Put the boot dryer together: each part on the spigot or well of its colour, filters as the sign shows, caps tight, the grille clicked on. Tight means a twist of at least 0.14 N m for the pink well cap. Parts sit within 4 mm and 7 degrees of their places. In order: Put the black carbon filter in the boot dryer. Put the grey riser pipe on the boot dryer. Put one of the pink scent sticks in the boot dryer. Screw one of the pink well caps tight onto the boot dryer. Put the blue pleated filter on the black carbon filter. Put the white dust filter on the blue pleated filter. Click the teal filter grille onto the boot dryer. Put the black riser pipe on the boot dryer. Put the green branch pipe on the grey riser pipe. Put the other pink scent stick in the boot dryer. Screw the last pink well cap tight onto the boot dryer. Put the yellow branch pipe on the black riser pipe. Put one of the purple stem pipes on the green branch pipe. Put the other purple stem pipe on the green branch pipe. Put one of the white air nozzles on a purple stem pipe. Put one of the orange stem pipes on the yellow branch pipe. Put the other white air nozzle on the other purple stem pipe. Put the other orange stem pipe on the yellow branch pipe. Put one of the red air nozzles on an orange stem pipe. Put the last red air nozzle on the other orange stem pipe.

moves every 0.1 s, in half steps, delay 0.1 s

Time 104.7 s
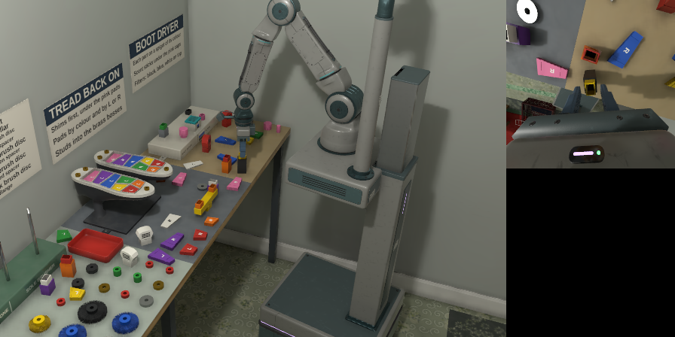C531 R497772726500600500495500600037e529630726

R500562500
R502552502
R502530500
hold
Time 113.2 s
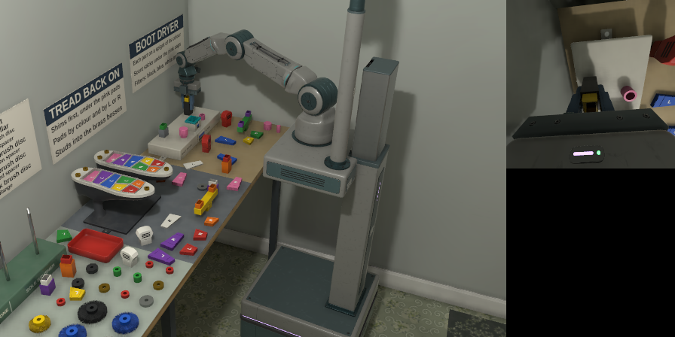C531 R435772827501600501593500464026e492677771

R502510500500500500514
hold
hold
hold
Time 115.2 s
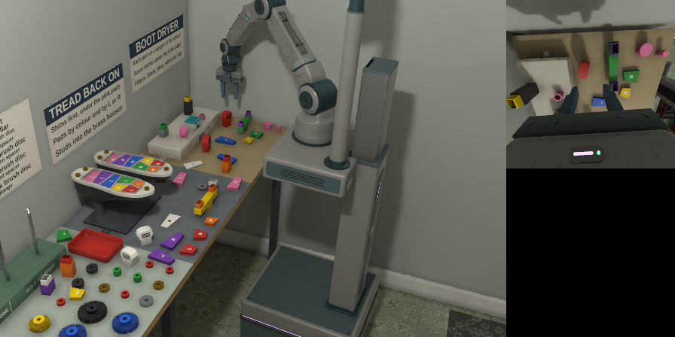C531 R485755819500600500595500469046e519636765

R581552486
R549560492
R522560496498498498500
R506550497
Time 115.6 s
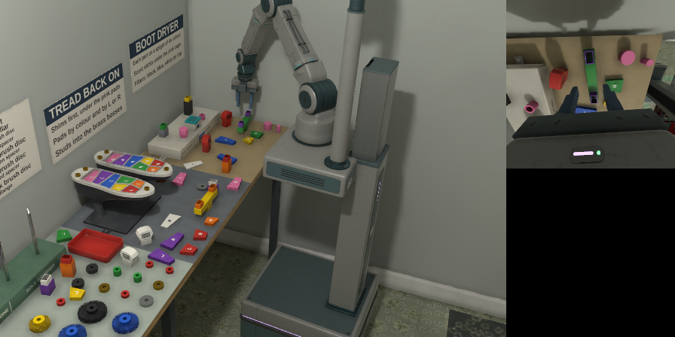C531 R499765817500600500596500471046e525636769

R502532500500500500500
R502516500
R500508500
hold
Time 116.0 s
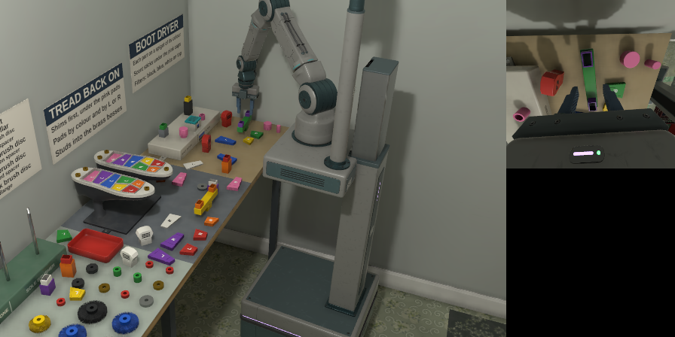C531 R499771817500600500596500471046e523640773

hold
hold
R500516500500498500491
R498534500
R498550500
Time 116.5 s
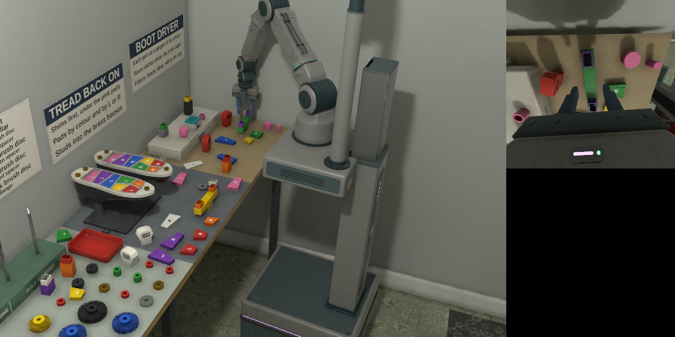C531 R499772817500600500596500471037e523641773

R498552500
R500546500
R500536502
R502520500
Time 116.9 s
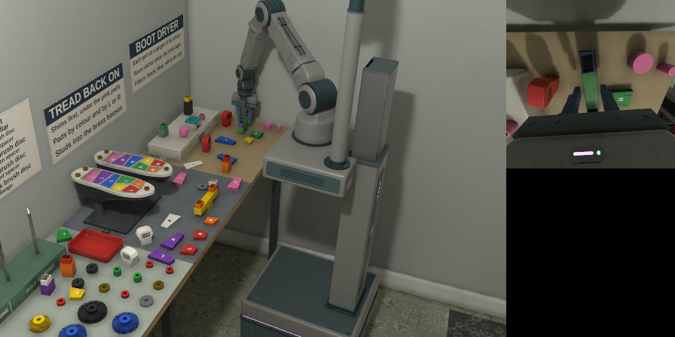C531 R499782817500600500596500472037e520648778

hold
R500500500
R500500500500500500463
R500500500
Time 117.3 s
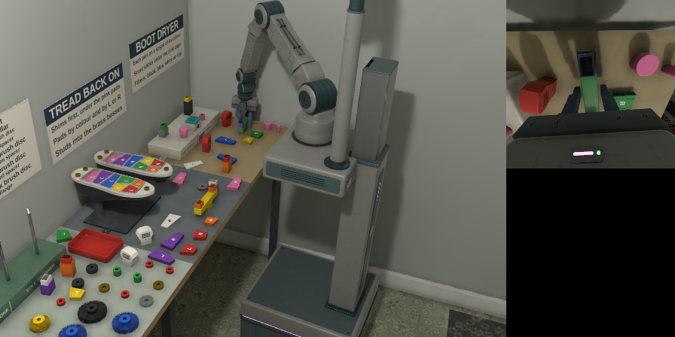C531 R499785817500600500596500472037e519650779

hold
hold
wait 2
R500478500
R497456496
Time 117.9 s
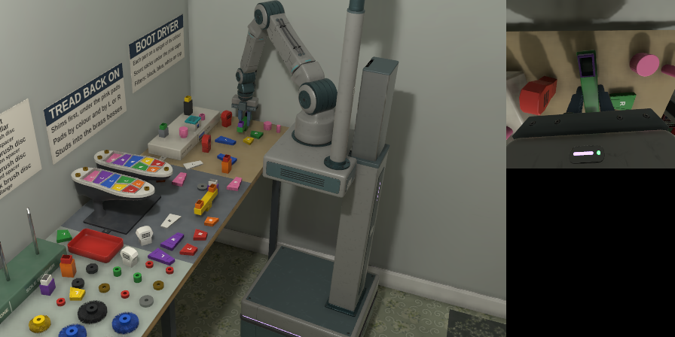C531 R499785817500600500596500472026e519650779

R484446480
R469452459
R447460440
R431464429500502500500
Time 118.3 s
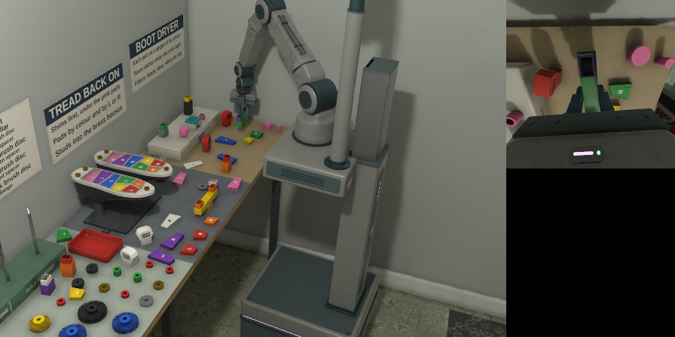C531 R496776813500600500596500472026e519643773

R422466424500504500500
R416468425e463480439
R413466432500502500500e466484443
R412466436500502500500e466490445
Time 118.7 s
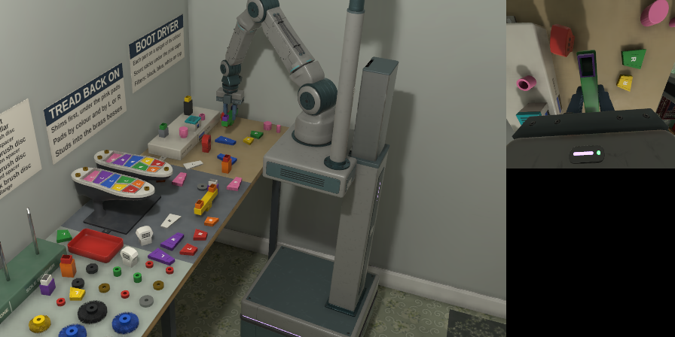C531 R481769798500600500595500470026e512637760

R410466438500504500500e466494445
R407466441
R405464445500502500500
R404464449500504500500
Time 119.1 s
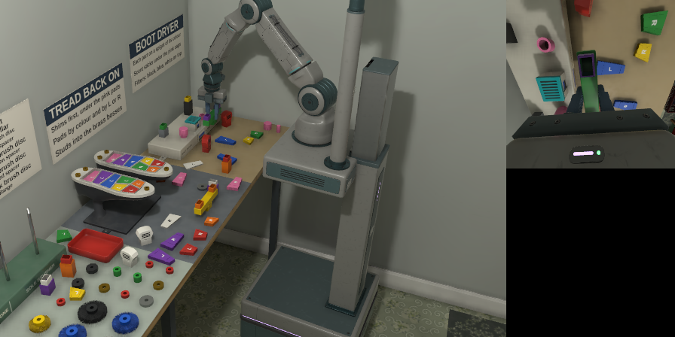C531 R462762786500600500595500468026e505636749

R403464454
R400464458
R398464463500502500500
R401468468
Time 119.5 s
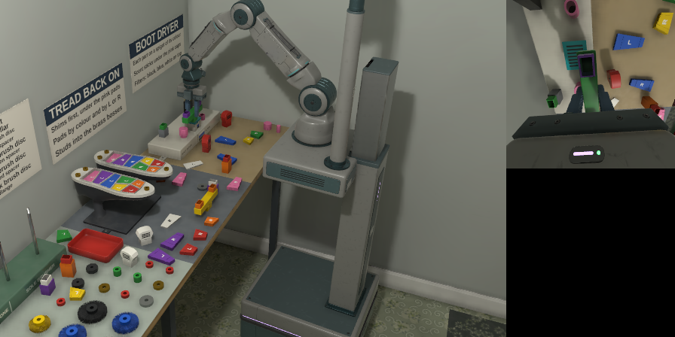C531 R442755776500600500594500466026e498638740

R411480477500502500500
R429494486
R461514495
R486526498498502502500
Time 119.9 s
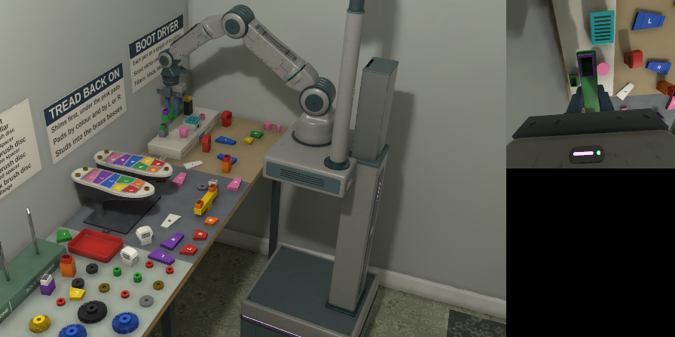C531 R424750771501600500594499465026e490645736

R500526500
R502518500500500500500
R500510500
hold
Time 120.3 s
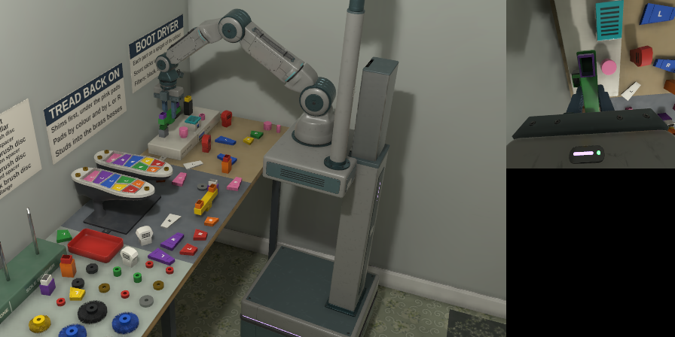C531 R422755771500600500593500464026e488648737

hold
hold
R492502503
R483506507
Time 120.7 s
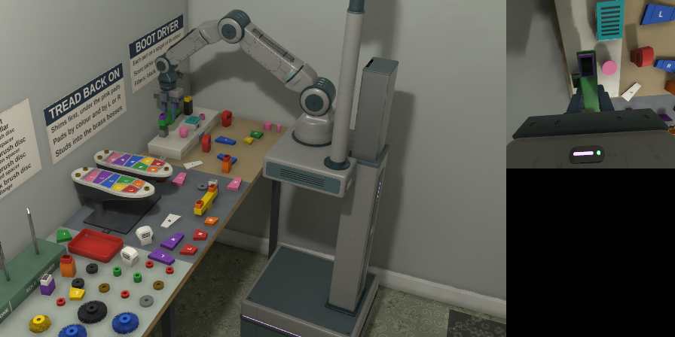C531 R422755771500600500594500465026e488649737

R474508513500500502500
R472510513
R473510511
R479512510
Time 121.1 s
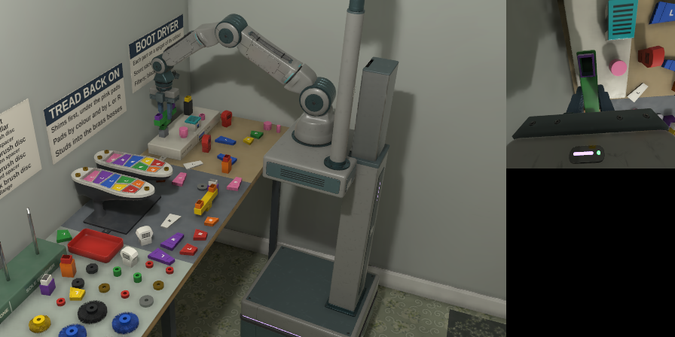C531 R417757773500600500594500465026e485653738

R487516506500502502500
R494520503
R500522500500500500500
R502522500
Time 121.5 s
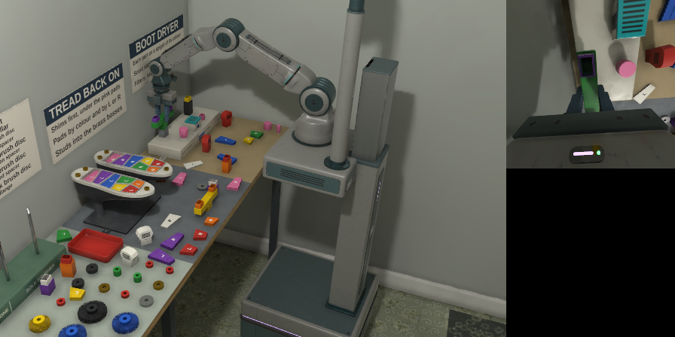C531 R415761774499600500593501464026e483657739

R500518500
R500514500
hold
hold
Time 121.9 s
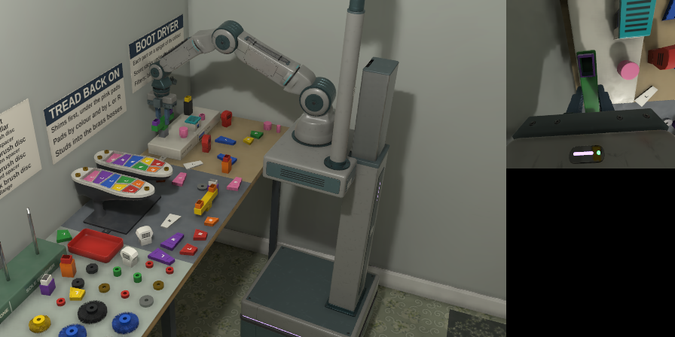C531 R415764774499600500593501464026e482660740

hold
R502506500500500500514
hold
hold
R500500500
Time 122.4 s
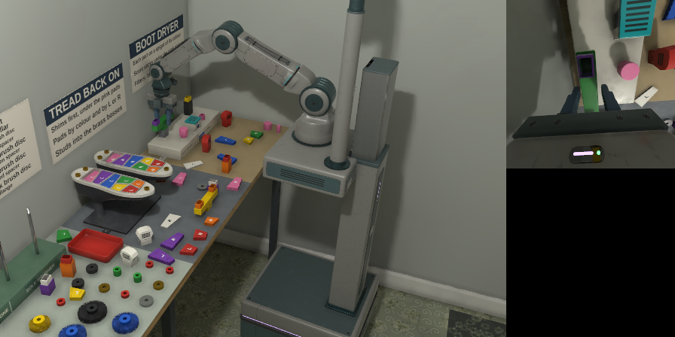C531 R415765774499600500593501464040e482660740

R500496500
R500478500
R504460499
R525456494500498500500
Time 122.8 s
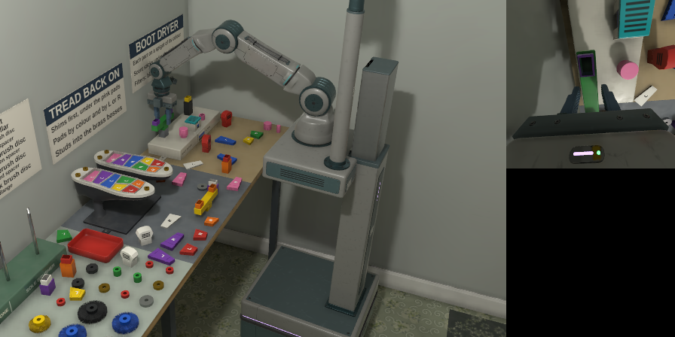C531 R415762774499600500593501464040e482659740

R553466487500494500497
R580480484500492500500
R603492482500490498500
R610498489500490498500
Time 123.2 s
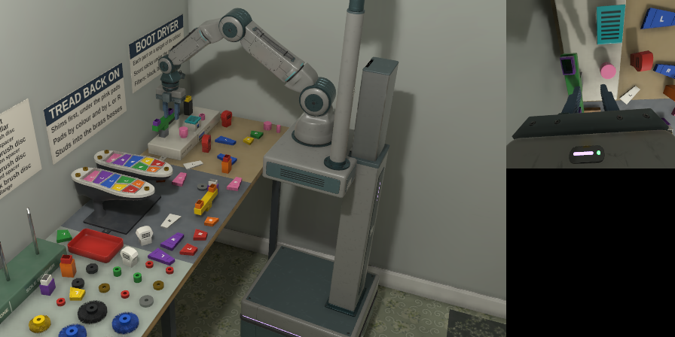C531 R427756771499600500595501468037e489648738

R613502495500488498500e557440511
R612502501500488500500
R613502507500488500500
R612504511500488498500
